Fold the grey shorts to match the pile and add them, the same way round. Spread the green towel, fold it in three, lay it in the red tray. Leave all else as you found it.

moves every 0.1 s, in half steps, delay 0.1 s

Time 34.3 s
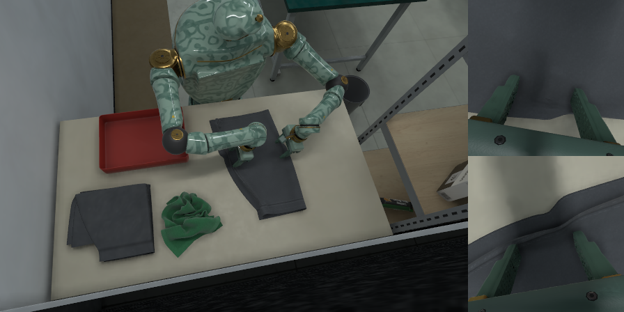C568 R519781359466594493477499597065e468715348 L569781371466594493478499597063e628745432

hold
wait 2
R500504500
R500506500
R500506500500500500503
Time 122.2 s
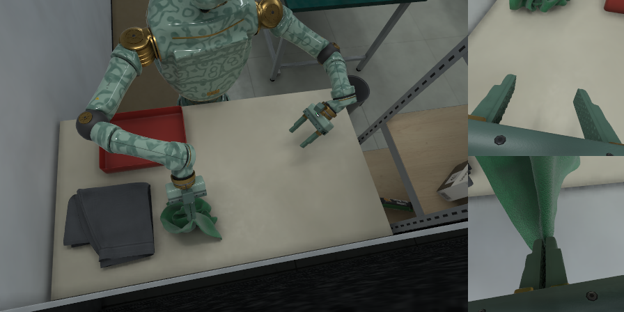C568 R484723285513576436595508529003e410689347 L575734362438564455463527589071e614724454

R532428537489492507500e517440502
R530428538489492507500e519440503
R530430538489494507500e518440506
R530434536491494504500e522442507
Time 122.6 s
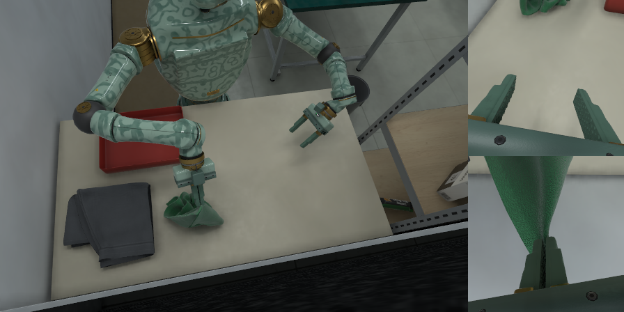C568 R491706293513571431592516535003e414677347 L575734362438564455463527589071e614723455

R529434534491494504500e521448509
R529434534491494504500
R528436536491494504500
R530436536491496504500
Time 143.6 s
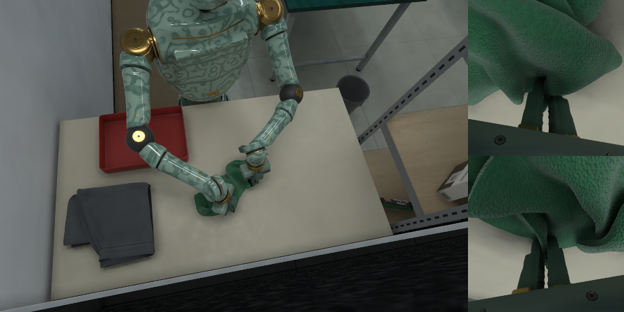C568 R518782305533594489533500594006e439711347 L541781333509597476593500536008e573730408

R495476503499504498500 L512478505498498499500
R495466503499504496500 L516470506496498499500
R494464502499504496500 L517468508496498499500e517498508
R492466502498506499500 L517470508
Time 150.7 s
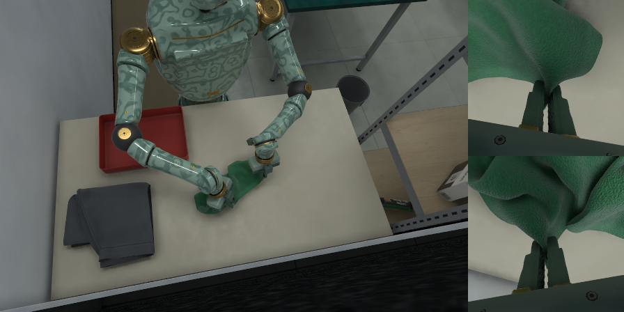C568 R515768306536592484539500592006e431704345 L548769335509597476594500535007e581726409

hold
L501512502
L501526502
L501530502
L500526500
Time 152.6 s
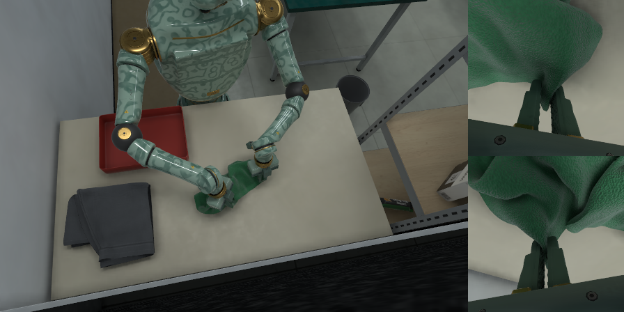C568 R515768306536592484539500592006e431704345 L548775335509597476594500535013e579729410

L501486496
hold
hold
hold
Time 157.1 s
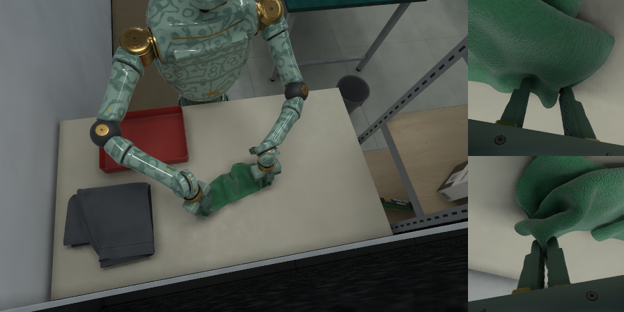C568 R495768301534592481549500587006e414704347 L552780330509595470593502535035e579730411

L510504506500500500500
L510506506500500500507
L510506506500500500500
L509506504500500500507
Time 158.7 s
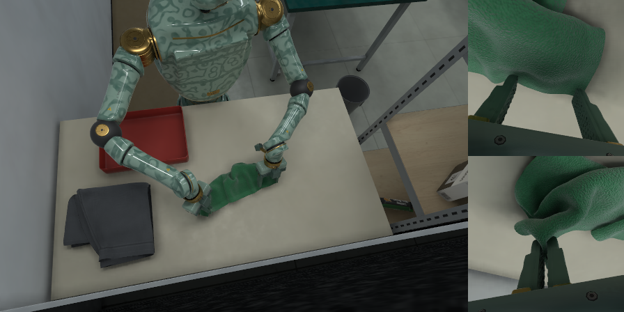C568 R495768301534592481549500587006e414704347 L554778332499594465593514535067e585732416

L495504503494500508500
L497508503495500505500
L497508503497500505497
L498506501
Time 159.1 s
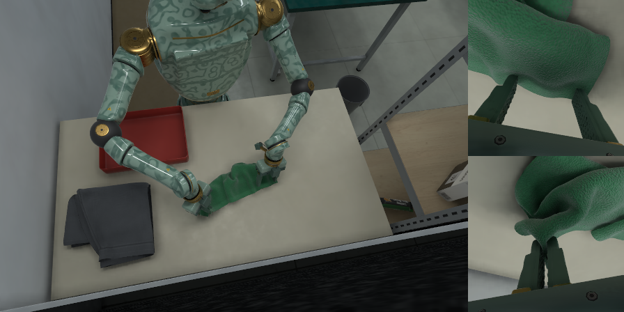C568 R495768301534592481549500587006e414704347 L553779332495592462592520534066e586733418

L500504500499500502500
L501504498
L505504495500502500500
L506504492500504500500
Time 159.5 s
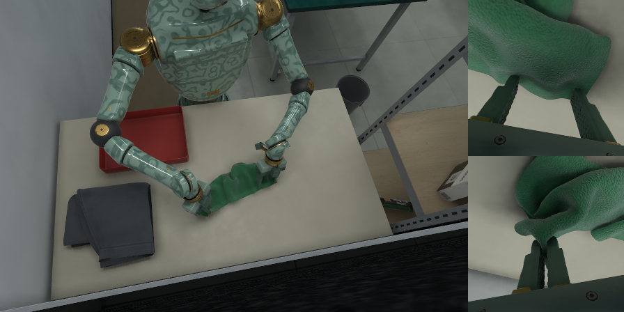C568 R495768301534592481549500587006e414704347 L553779332494592461592521534064e586734419

L508504492500504500503
L510504489501504502500
L512504489501506502500
L513504486498506501500
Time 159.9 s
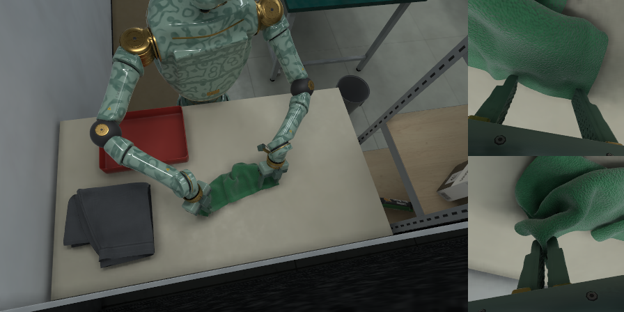C568 R495768301534592481549500587006e414704347 L555779330492592462593521531066e586733418

L514504484498506501500
L514504482500508500500
L517504479500508500500
L519504477501508502500
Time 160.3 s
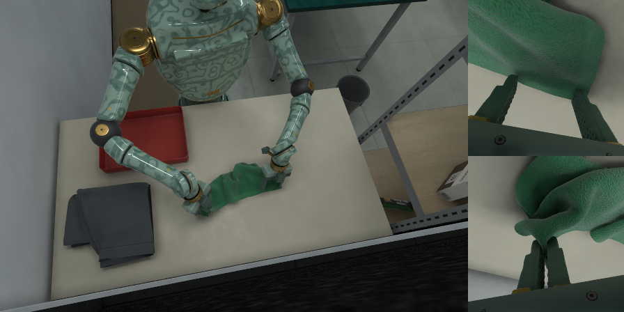C568 R495768301534592481549500587006e414704347 L557779326491592462594520526066e585731416

L519504477501510502500
L521504476500510500500
L521504476500510500500
L514504484
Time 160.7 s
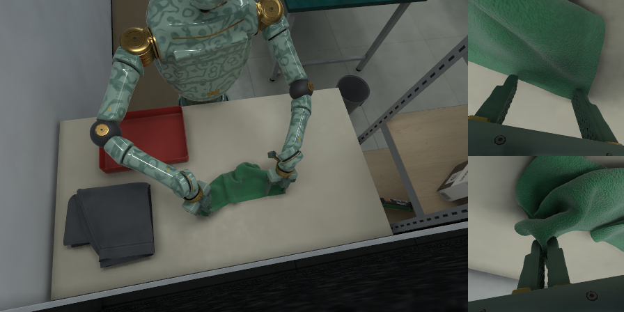C568 R495768301534592481549500587006e414704347 L562779321488592463596520520066e583729413

hold
hold
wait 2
L504506499501500496500
L510506497501500489500
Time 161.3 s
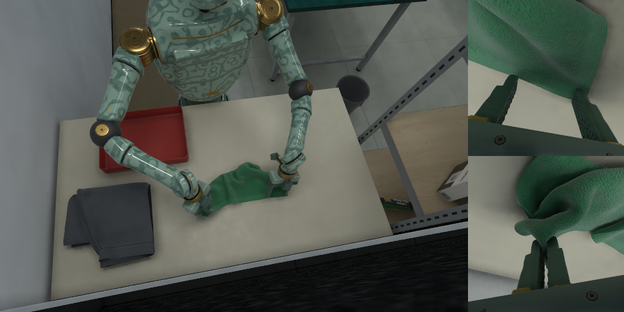C568 R495768301534592481549500587006e414704347 L563779320488592463596520519066e582728411

L512508497503500487500
L510508497503500487500
L510506497502502485500
L511506495502500485500
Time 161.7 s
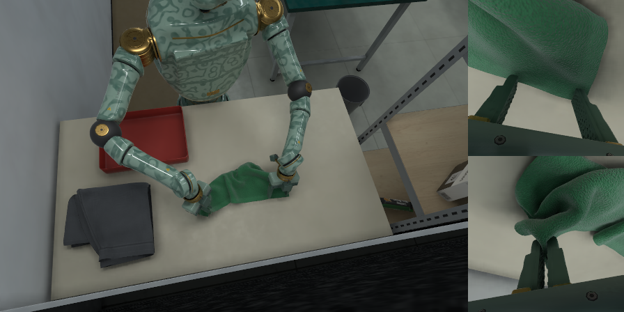C568 R495768301534592481549500587006e414704347 L564780319496593464598512519066e581727410

L511506495502500485500
L508506498503500487500
L506504498
L504504501501500498496
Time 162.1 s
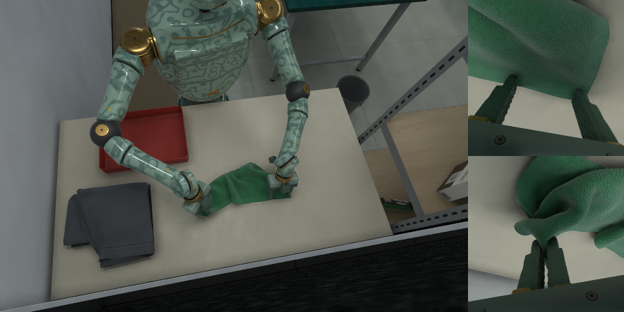C568 R495768301534592481549500587006e414704347 L566781318505594466598501519066e578725407

L500504500
L496504501
L494504500499500498496
L492504500
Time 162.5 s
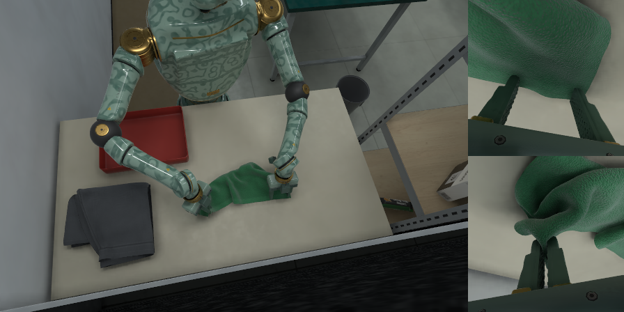C568 R495768301534592481549500587006e414704347 L566781318506594466598500519062e578725407

L492504500500500500496
L492504500
L492504500502500499496
L492504500
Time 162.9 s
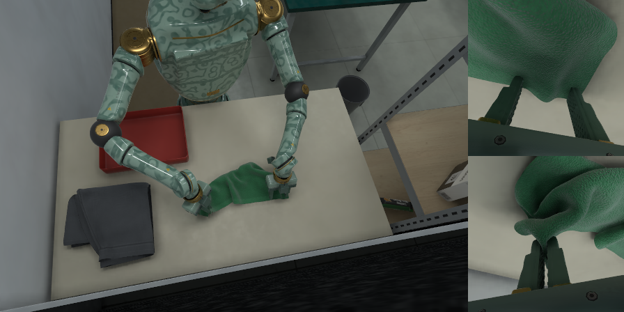C568 R495768301534592481549500587006e414704347 L565781318506594466598501519054e577725407

L492504500500500500496
L494504500
L494504500499500498496
L492504500
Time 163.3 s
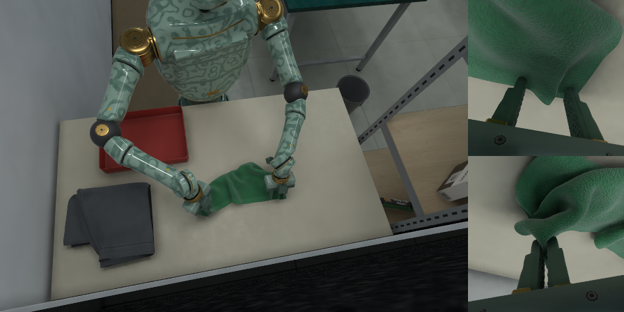C568 R495768301534592481549500587006e414704347 L563781318506594466598501519046e576725406

L492504500502500499496
L492504500
L494504500500500500496
L492504500
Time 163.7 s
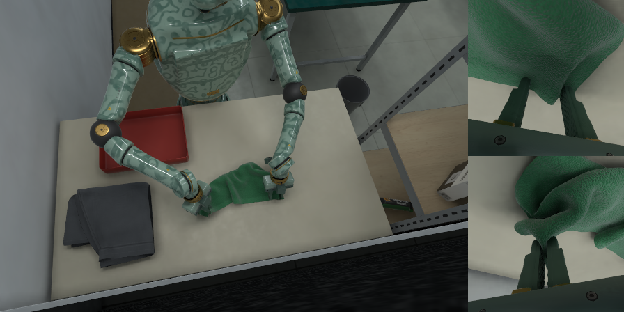C568 R495768301534592481549500587006e414704347 L562781317506594466598500519037e575725406

L492504500500500500496
L492504500
L491504498500500500496
L489504499
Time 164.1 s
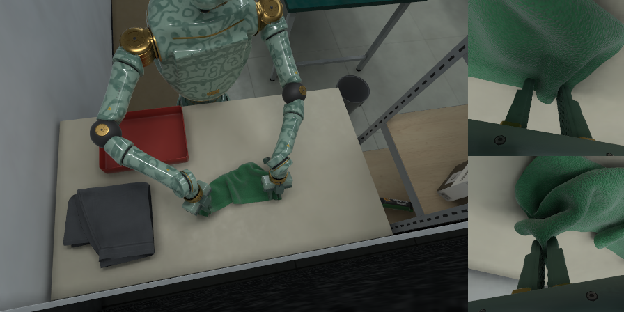C568 R495768301534592481549500587006e414704347 L561781317506594466598500519029e575725406

L492502500502500499496
hold
L498504501500500500496
hold
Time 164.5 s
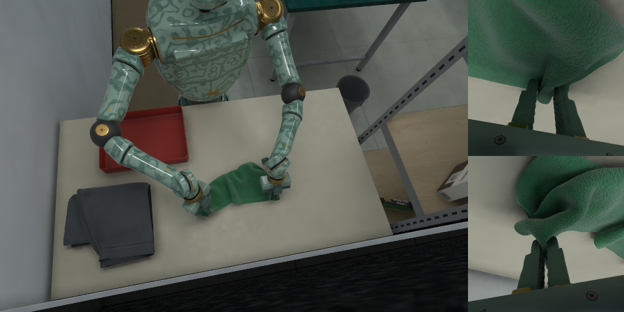C568 R495768301534592481549500587006e414704347 L559781317506594467598500519021e574725405

L501502502500500500496
hold
L501504502500500500496
hold
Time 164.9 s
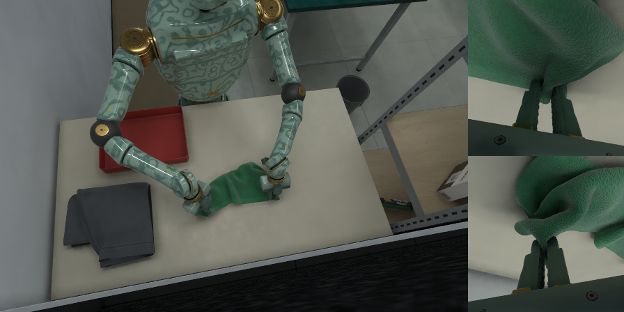C568 R495768301534592481549500587006e414704347 L559781317506594466598500519015e574725405

L501504502502500499496
L501502502
L501500502500500500505
L502498501
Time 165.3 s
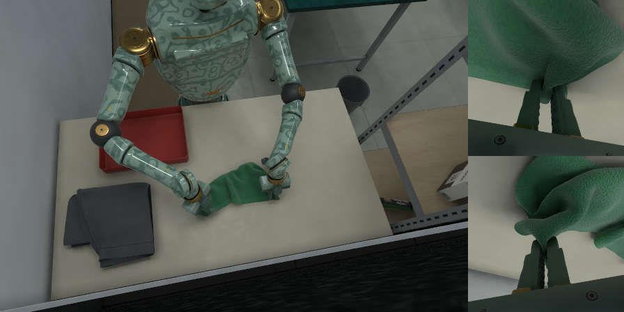C568 R495768301534592481549500587006e414704347 L559781317506594466598500519014e574725405

L502498501
hold
L500498500
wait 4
L500500500500500500504
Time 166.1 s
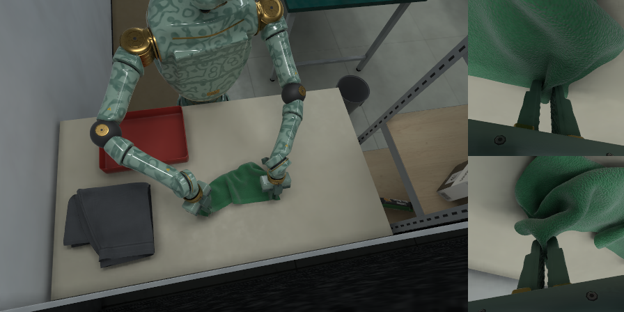C568 R495768301534592481549500587006e414704347 L559781317506594466598500518012e574725405

hold
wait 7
R509490502497502505500 L510482508499498498500
R515482502494504508500 L520466515
R520478505492504510500 L525458518499496498500
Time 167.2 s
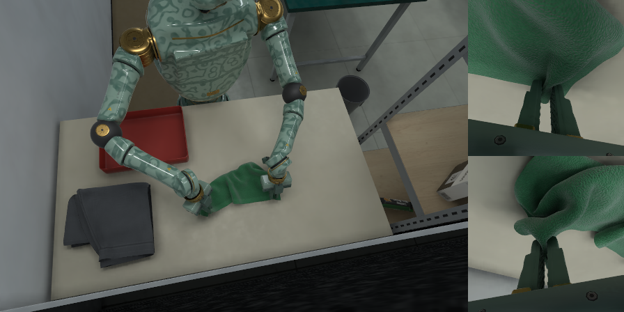C568 R496767301532592480549502587006e415703347 L561778318507594466598499519012e575725406

R520478505494504510500 L523460519501496498500
R519476503494504510500 L521458517501496498500
R517474502494504508500 L521458517
R518474506496504507500 L523458519499498498500
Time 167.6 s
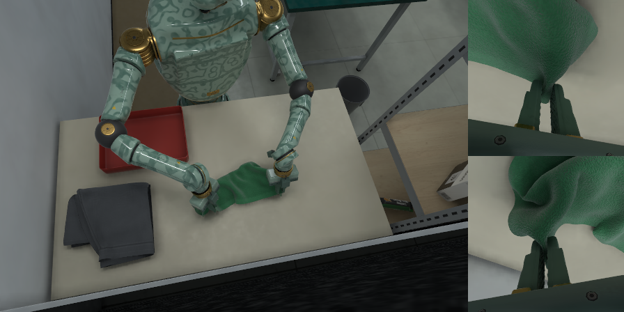C568 R500763301525593474551510585006e420699345 L566770321510594466598498522012e582723408

R516472506496506507500 L521458519499496498500
R514470505496506507500 L517456518499496498500
R511470503496504507500e520472497 L517456518501496498500
R511468503497504505500e520472497 L515456519501496498500
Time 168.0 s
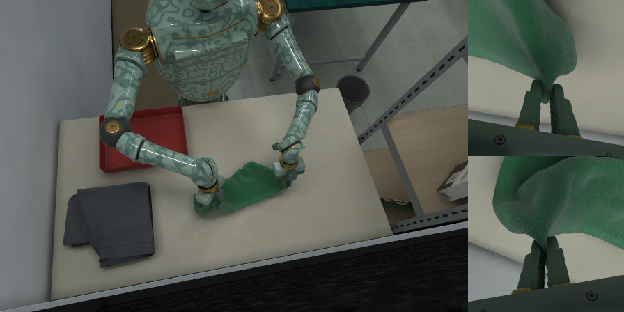C568 R503757302520594471554515583006e425695344 L570761325511593466597497524012e587721411

R511468503497506505500 L513456519
R509468504497506505500 L511456518500498500500
R505466505497506503500 L511456518500496500500
R503466505498506501500 L507454519
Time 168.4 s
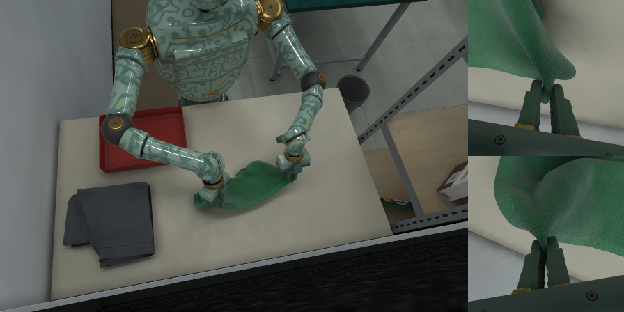C568 R506750303515594468556518580006e429690344 L573752329513593466597496526012e592717412

R501464504498506501500 L505454517500496500500
R499462504500506500500 L503454518502496499500
R500462506500506500500 L503454518502496499500
R498462509500508500500 L501454518500496500500
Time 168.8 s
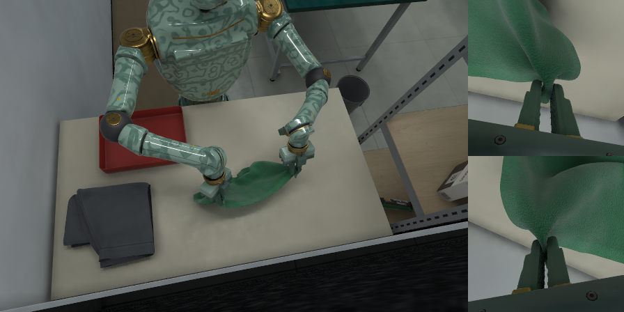C568 R506743304514593467560519578006e429686344 L574742333514593467596496529012e595713413

R499460511500508500500 L501452518
R497458511500508500500 L501452520500496500500
R495456514500508500500 L501452520
R494454518502508499500 L499452521501496502500
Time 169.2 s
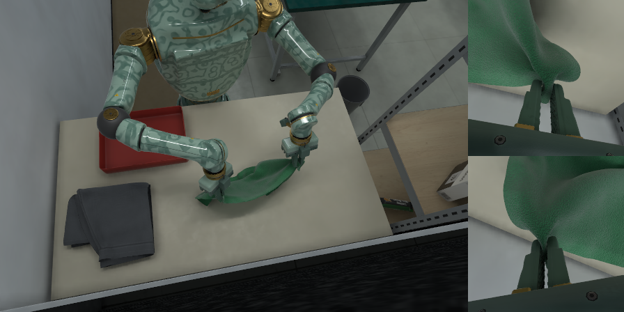C568 R505734306512593466564519574006e429681345 L574732337515593467595496531012e598707414

R495452520502508499500 L499452521501496502500
R495452520501508498500 L499450521501496502500
R495452522501510498500 L497450521
R493448522501510498500 L498450523501496502500
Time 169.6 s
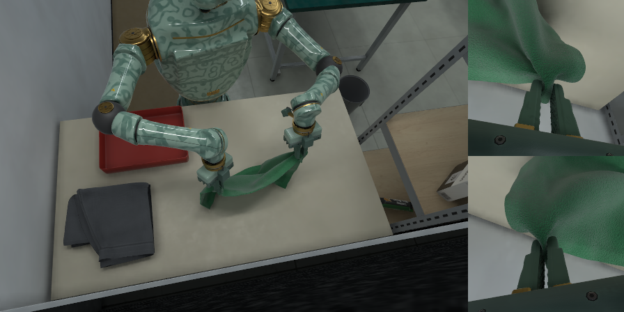C568 R504724309512593466569517571006e428675345 L574722341515593467594497534012e601700415

R494446524501510498500 L498450523
R494446526503510497500 L498448523501496502500
R492446527503510497500 L498448523501496502500
R492444527503510495500 L498448523501496502500
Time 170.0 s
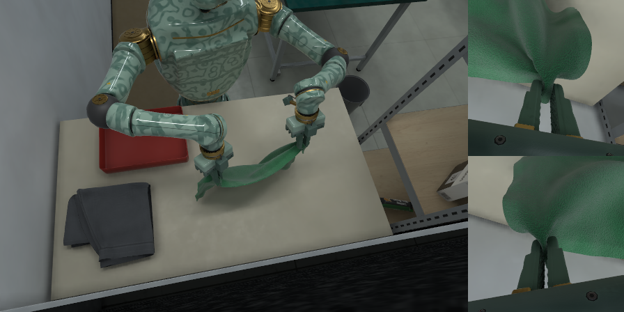C568 R503713314511594467574514565006e426669347 L573712346515594468593498536012e603691417

R493444529503510495500 L496448524501496502500
R491442529503510495500 L496448524501496502500
R491446527502510493500 L495450522501498504500
R494464518503508495500 L496468516
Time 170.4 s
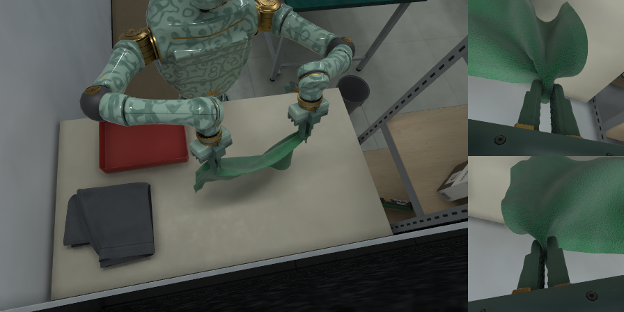C568 R501701320512594468579510560006e424663349 L573701350514594468592499538012e604682419

hold
hold
hold
hold
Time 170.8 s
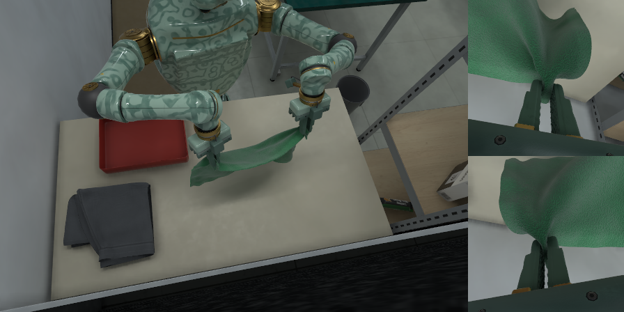C568 R501699321513594469581508558006e424661350 L572699352513594469592500538012e605678420

hold
hold
hold
hold
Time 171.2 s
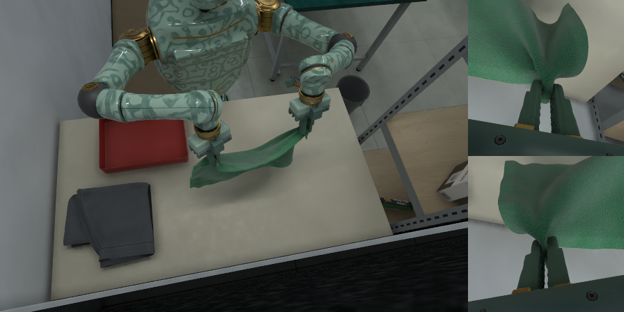C568 R501698322513594468581508558006e424661350 L572698352513594469592500538012e605678420

hold
hold
hold
hold
